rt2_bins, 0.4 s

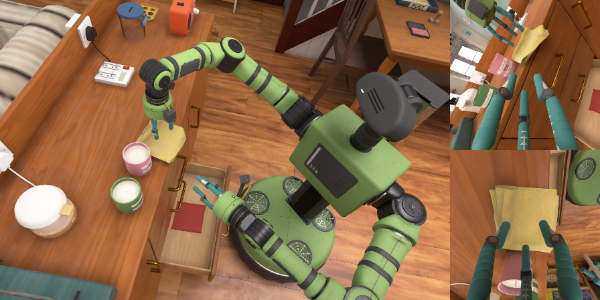R 477 -432 642, 1 0 -100, -94 34 -1, 56. L 472 -200 626, 14 -97 -21, -91 -4 -41, 34. Camera 713 75 1383, -41 -37 -83, -79 59 13

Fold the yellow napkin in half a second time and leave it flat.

0 127 129 106 128 128 128 116 128 128 128 128 128 128 169
